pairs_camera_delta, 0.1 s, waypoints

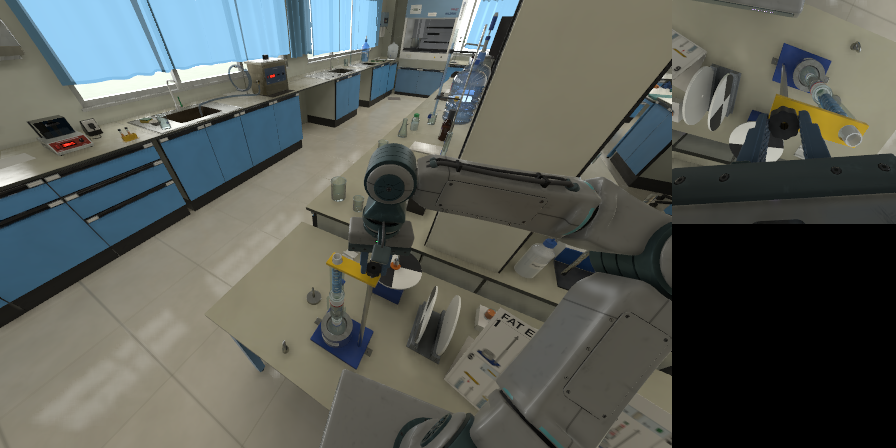R 80 93 475, 0 74 67, -99 -7 8, 30. Base. Camera 843, 0 -74 -67

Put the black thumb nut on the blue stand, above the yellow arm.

position x=+0 y=+8 z=+10 rotation rx=+0.2 ry=+0.0 rz=+0.0 grip=-29 | base forward=+0 left=+0 turn_left=+0.0
